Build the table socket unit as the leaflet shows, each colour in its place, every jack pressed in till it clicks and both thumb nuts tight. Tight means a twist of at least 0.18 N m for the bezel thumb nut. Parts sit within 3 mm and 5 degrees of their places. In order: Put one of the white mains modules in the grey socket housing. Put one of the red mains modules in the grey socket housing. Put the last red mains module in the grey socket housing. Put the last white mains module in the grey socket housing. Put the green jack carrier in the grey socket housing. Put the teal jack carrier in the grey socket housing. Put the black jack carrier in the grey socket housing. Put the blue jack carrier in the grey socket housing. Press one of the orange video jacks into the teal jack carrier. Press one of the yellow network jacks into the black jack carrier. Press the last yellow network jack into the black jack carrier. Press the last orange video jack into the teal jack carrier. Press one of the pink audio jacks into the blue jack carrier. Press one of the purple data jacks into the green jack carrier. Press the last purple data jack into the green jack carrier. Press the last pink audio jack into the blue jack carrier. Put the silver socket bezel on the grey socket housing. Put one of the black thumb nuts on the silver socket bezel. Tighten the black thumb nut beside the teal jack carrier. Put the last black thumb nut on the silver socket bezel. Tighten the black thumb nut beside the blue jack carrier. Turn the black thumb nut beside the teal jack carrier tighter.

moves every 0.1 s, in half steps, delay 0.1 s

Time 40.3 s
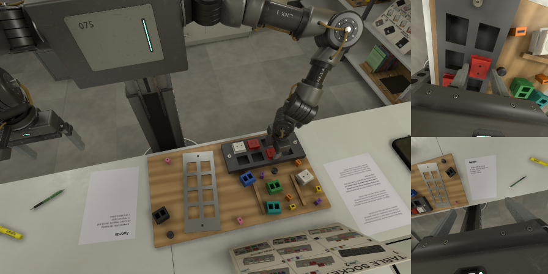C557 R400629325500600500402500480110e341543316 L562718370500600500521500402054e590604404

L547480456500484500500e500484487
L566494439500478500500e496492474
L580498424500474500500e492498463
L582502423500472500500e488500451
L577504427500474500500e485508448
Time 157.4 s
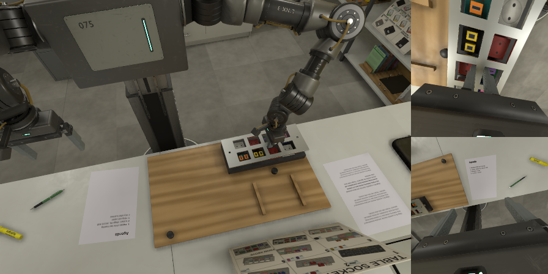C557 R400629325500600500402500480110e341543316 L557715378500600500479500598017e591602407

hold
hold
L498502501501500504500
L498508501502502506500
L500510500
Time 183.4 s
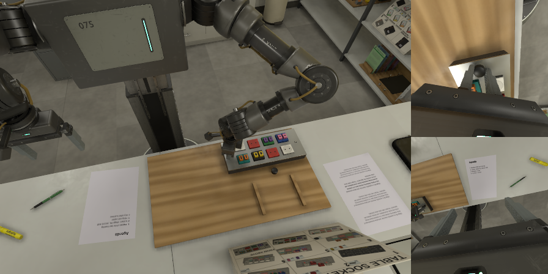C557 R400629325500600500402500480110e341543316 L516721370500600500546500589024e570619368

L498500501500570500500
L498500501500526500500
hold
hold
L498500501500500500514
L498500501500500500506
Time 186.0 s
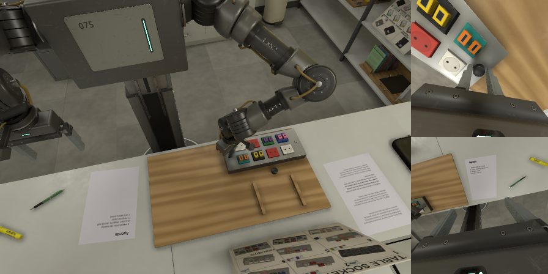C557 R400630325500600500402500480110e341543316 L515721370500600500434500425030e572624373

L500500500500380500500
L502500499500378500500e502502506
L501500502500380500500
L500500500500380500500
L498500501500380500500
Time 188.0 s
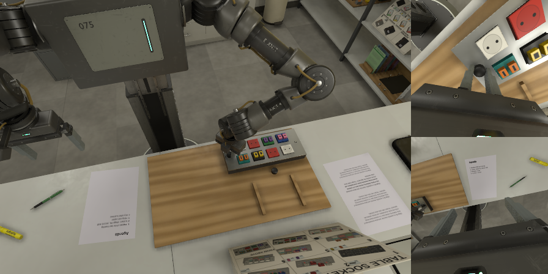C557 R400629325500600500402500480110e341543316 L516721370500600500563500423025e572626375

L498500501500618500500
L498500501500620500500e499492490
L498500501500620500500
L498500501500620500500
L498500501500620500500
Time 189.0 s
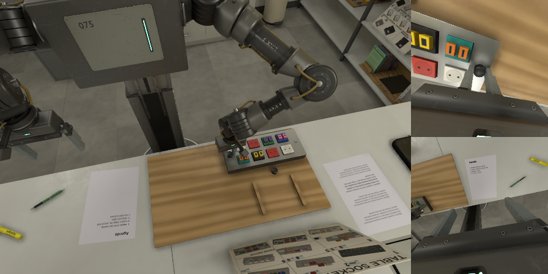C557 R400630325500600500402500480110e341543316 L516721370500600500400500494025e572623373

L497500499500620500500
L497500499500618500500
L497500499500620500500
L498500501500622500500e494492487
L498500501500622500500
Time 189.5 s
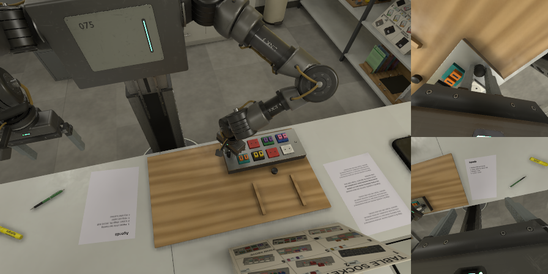C557 R400629325500600500402500480110e341543316 L516721370500600500449500586025e571621370

L498500501500620500500
L498500501500620500500
L498500501500620500500e494492487
L498500501500610500500
L498500501500570500500
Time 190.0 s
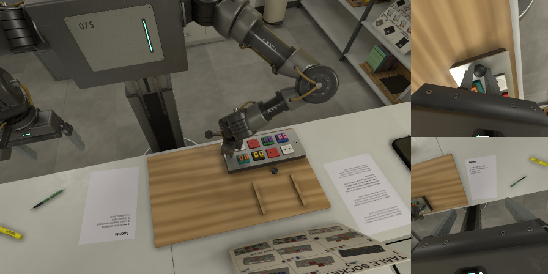C557 R400629325500600500402500480110e341543316 L516721370500600500554500584025e570619367

L498500501500528500500
hold
hold
L498500501500498500514
L498500501500498500506
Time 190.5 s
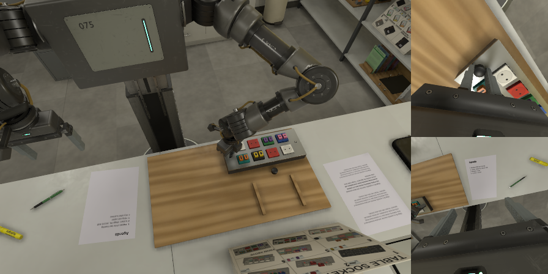C557 R400630325500600500402500480110e341543316 L516721370500600500571500571025e570619367

hold
hold
L500500500500492500500
L500500500500454500500
L500498500500412500500
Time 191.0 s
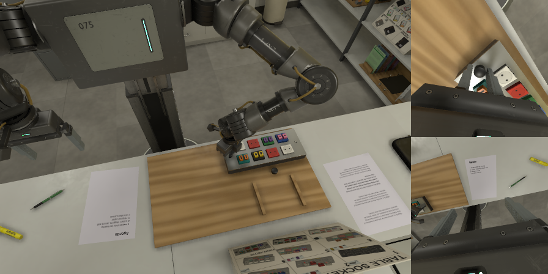C557 R400629325500600500402500480110e341543316 L515721370500600500566500575031e570620367

L500498500500390500500e502504508
L500500500500384500500
L500502500500386500500
L501500502500384500500e502504506
L500498500500386500500
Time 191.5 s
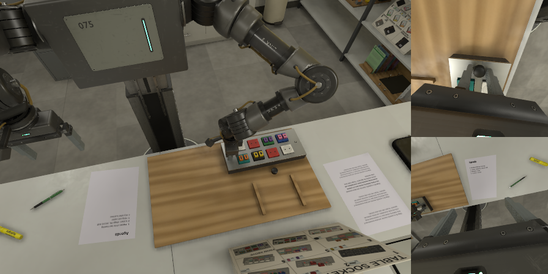C557 R400630325500600500402500480110e341543316 L515721370500600500483500598031e571621369

L500500500500388500500
L500500500499384498500
L500500500499392498487
L498500501500432500500
L500500500500474500500
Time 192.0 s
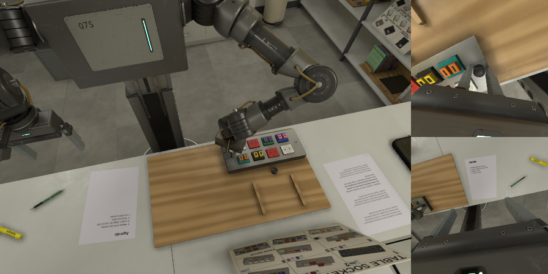C557 R400629325500600500402500480110e341543316 L516721369500600500404500530025e571623372

hold
L499500503500508500500
L499500503500548500500e498494494
L499500503500590500490
L499500503500610500500
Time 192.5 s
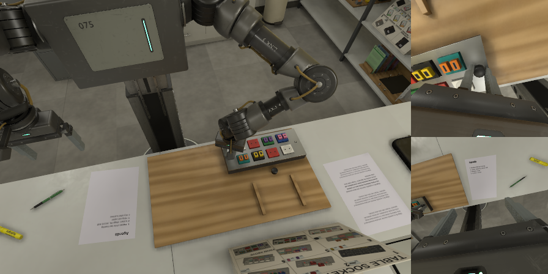C557 R400629325500600500402500480110e341543316 L516721369500600500407500538025e571622371

L498500501500616500500e497494490
L498500501500616500500
L498500501500616500500
L500500500500614500500e496490489
L500500500500614500500
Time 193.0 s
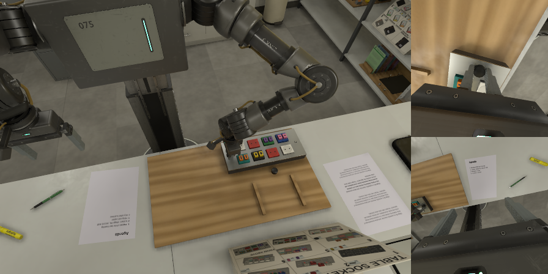C557 R400630325500600500402500480110e341543316 L515721370500600500485500599024e571621369

L500500500500614500500
L500500500500606500500
L500500500500568500500
hold
L500500500500504500500
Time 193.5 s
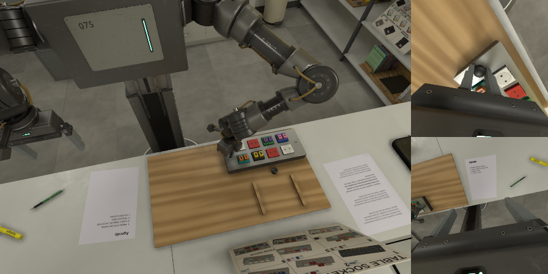C557 R400629325500600500402500480110e341543316 L516721370500600500570500572024e570619368

hold
hold
L500500500500500500514
L500500500500500500506
hold
hold
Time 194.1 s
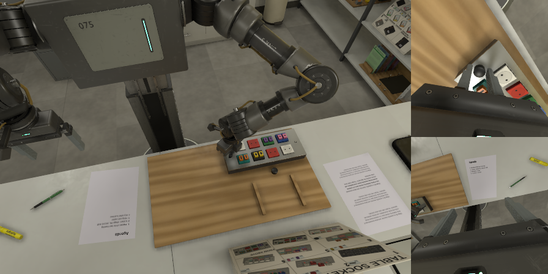C557 R400630325500600500402500480110e341543316 L516721370500600500570500571034e570619368

L500498500
L500488500
L500476500500498500510
L504462499500492500500
L510456497500480500500
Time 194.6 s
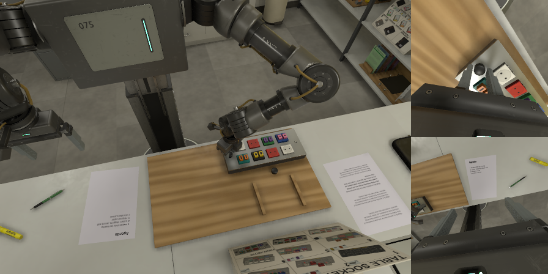C557 R400629325500600500402500480110e341543316 L516719370500600500570500572035e571618367

L523468493500458500500
L534486489502436499500e523472520
L546496485502416499500e527476531
L551500482500404500500e530480541
L555500482500398500500e532482547
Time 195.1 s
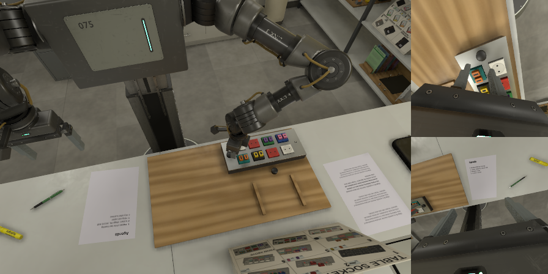C557 R400629325500600500402500480110e341543316 L522712367500600500531500595040e576610371

L555500482500394500500e529482543
L555500482500396500500
L555500482499398498500
L555500482499398498500
L553498481500396500500
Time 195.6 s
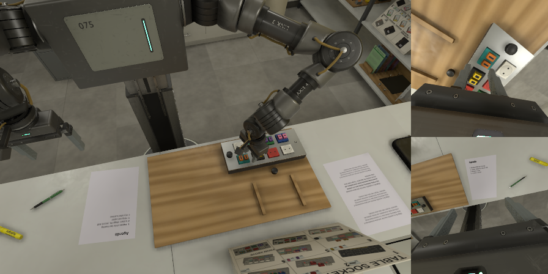C557 R400629325500600500402500480110e341543316 L539712362500600500433500574040e584606385

L553498481500396500500
L555500482500396500500e510492526
L555500482500398500500e509490522
L553500483499398498500e508492518
L548502485499406498500
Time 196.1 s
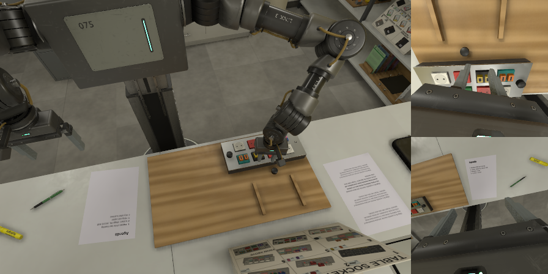C557 R400629325500600500402500480110e341543316 L552712357500600500400500497040e587604391

L543506484500418500500
L532522490500442500500
L519536494499464498500
L508538498
L502530499500496500500
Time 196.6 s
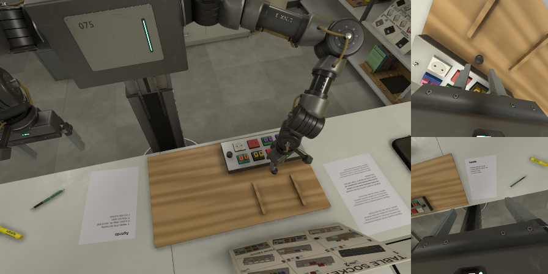C557 R400629325500600500402500480110e341543316 L561716354500600500421500438040e587606393

L498516501
hold
hold
hold
L500520500
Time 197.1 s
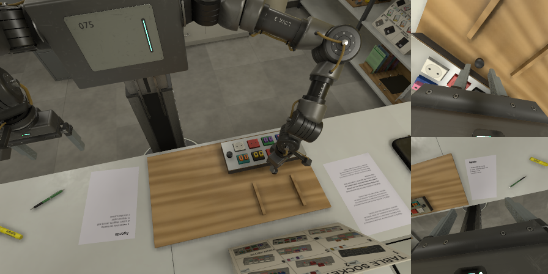C557 R400629325500600500402500480110e341543316 L562720354500600500423500437040e586608391

L500538500
L499542503
L498534501
L500526500
L500516500
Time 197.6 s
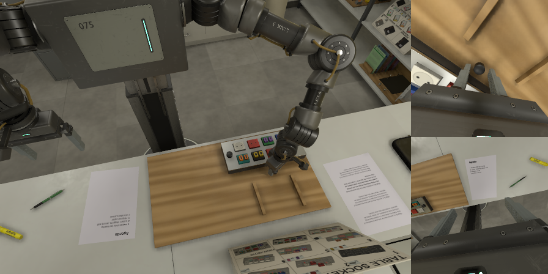C557 R400630325500600500402500480110e341543316 L561729354500600501423500437040e584613389

L500508500
L500502500
hold
L500498500498500501477
hold
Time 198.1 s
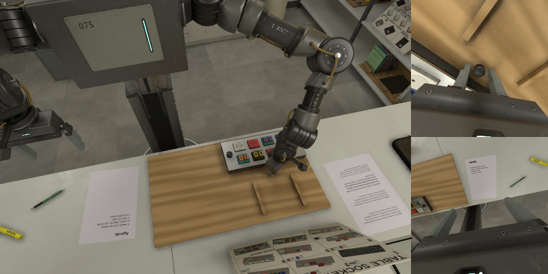C557 R400630325500600500402500480110e341543316 L561731354500600500423500437040e583615389

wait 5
L500500500500500500490
hold
hold
hold
hold
L500486500
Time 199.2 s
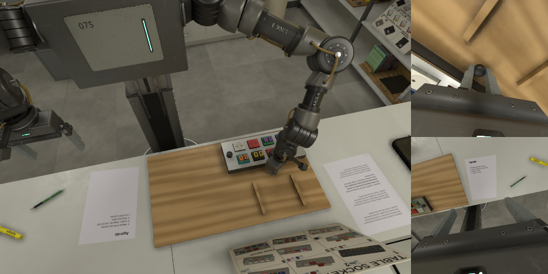C557 R400630325500600500402500480110e341543316 L562730354500600500423499437025e584615389

L500468500
L500440500e514460510
L501422502502498499500
L501426504502490499500
L504446507500480500500
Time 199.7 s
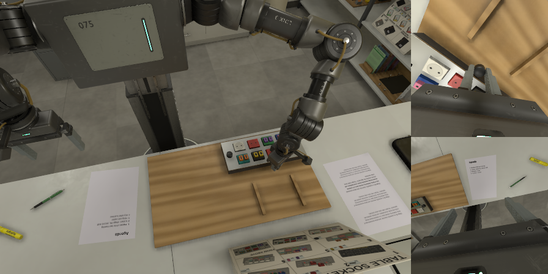C557 R400630325500600500402500480110e341543316 L562715354500600500424500435025e587605393

L510470511500460500500
L516490518500438500500
L521500525501422502500
L522500529501414502500
L524498528500412500500
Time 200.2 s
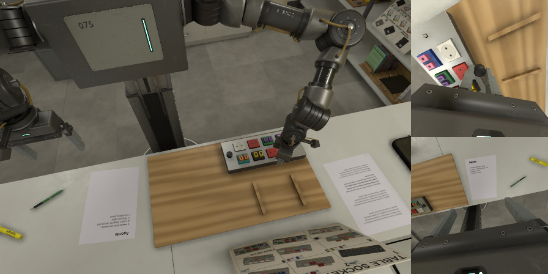C557 R400630325500600500402500480110e341543316 L566712359500600500465500406025e589604399

L523500526500410500500
L524500528500410500500e505490523
L523500526500410500500e506488525
L521498525500410500500
L524500528502410499500
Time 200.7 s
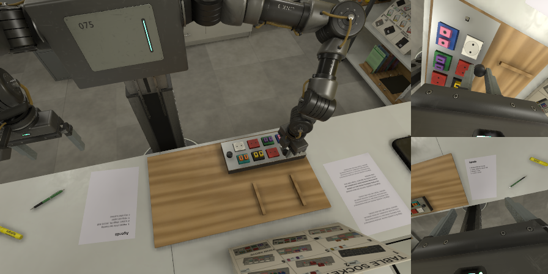C557 R400629325500600500402500480110e341543316 L572712366500600500553500415025e591602409

L524500528500412500500
L524500528500412500500
L521500527500410500500
L521500527500410500500
L523500526500410500500
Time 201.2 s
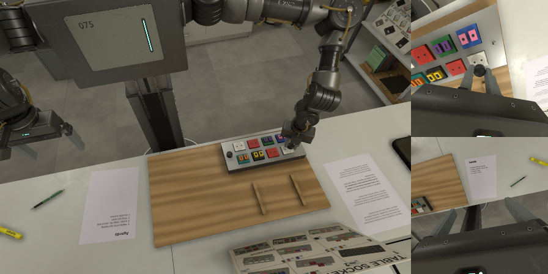C557 R400629325500600500402500480110e341543316 L578712373500600500596500473025e592601416

L524500528500410500500
L524498528500408500500
L524498530500408500500
L521500527500410500500
L521502527500416500500
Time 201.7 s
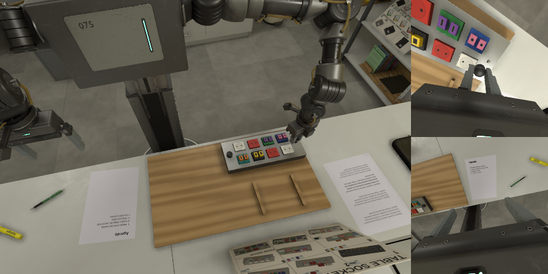C557 R400629325500600500402500480110e341543316 L585712381500600500580500560025e592599424

L517510520500432500500
L513518515500448500500
L507522508500472500500
L503522503500490500500
L501514502
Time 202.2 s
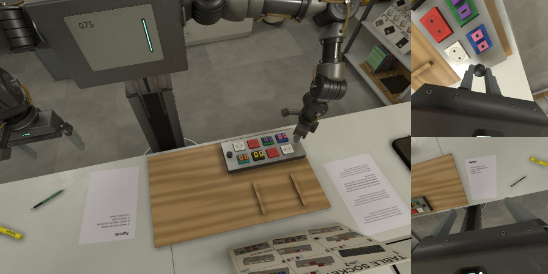C557 R400629325500600500402500480110e341543316 L588716384500600501551500586025e592600425

hold
hold
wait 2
L500506500
L500510500498498501500e501500489
L500514500e500502487
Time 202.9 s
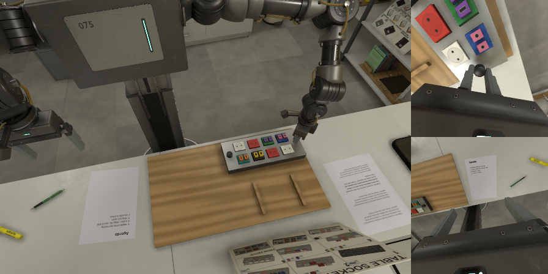C557 R400630325500600500402500480110e341543316 L588718385499600500551500586025e592600424

L501512497499500498500e499504492
L499510503
L498508501500508500500
L498506501500546500500
L498502501500588500500
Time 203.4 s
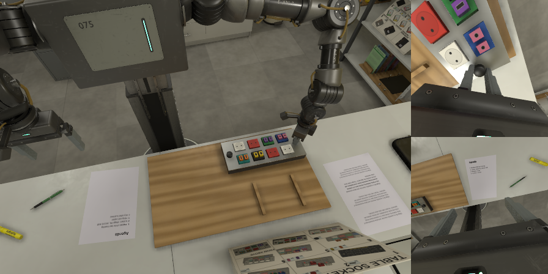C557 R400630325500600500402500480110e341543316 L588720384500600500556500583025e592601422

L498502501500610500500
L496502501501614502500
L496502501501616502500
L498502501500616500500
L498502501500614500500
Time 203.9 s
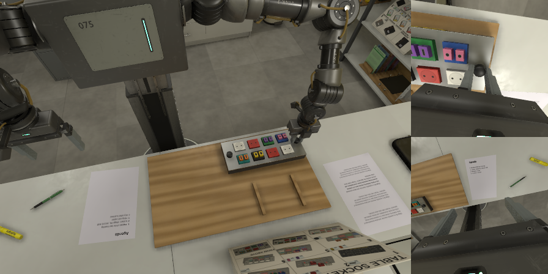C557 R400630325500600500402500480110e341543316 L588720384500600500600500499024e592601422

L498502501500614500500e501494491
L499502503500614500500
L499502503502616499500
L499502503502616499500
L499502503500616500500
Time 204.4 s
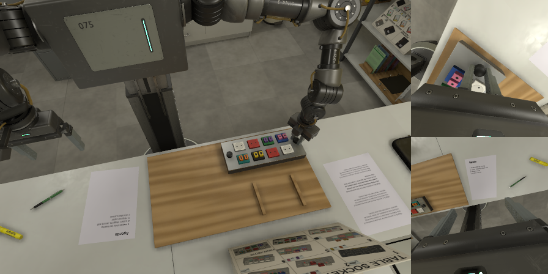C557 R400630325500600500402500480110e341543316 L588720384500600500540500408024e592601421

L498502501500616500500
L498502501500614500500
L498502501500614500500
L498502501500616500500
L498502501500614500500
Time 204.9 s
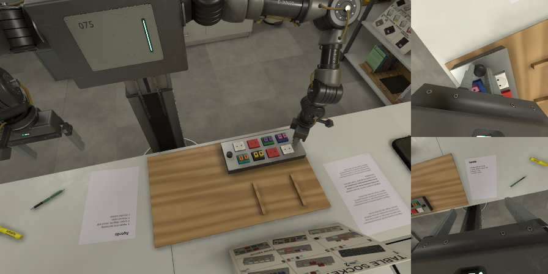C557 R400629325500600500402500480110e341543316 L588720385500600500449500414024e592600421

L498502501500614500500e501496489
L498502501500614500500
L498502501500614500500
L498502501500614500500
L498502501500614500500
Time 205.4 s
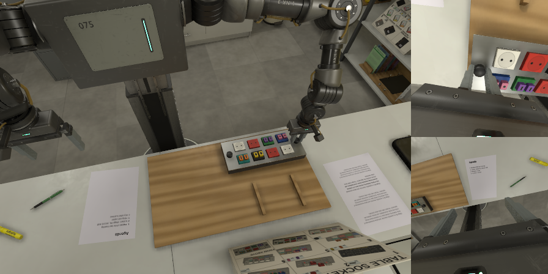C557 R400630325500600500402500480110e341543316 L588720385500600500400500500024e592600420

L498502501500614500500
L498502501500614500500
L498502501500614500500
L498502501500608500500
L498502501500568500500
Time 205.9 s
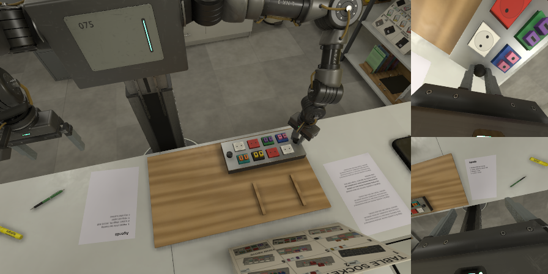C557 R400630325500600500402500480110e341543316 L588720384500600500457500591024e592599420

L498502501500526500500
hold
hold
L498502501500500500515
L498502501500500500506
hold
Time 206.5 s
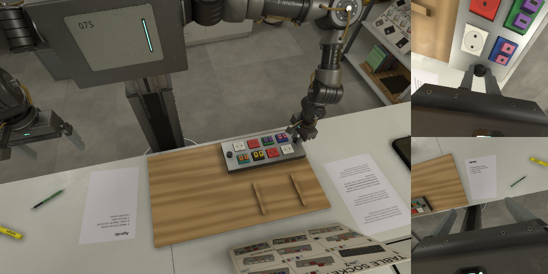C557 R400629325500600500402500480110e341543316 L588720384500600500468500595024e592600420

hold
L500500500500490500500
L498500501500450500500
L498500501500408500500
L500498500500388500500
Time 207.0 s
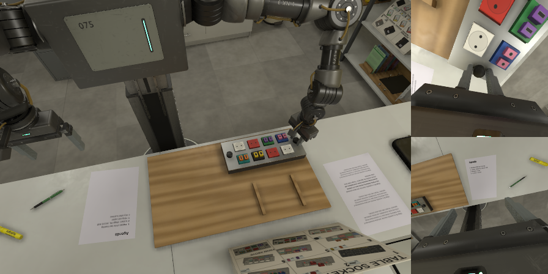C557 R400629325500600500402500480110e341543316 L587721385500600500438500578030e592600420

L500498500500384500500
L500500500500380500500
L500500500500380500500
L500500500500382500500
L500500500500382500500e501496496
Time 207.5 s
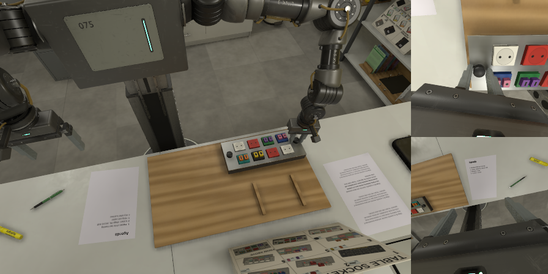C557 R400629325500600500402500480110e341543316 L588721385500600500400500493030e592601421

L500500500500382500500
L499498498500380500500
L499500503502380499500
L500500500502382499500
L499500498500382500500
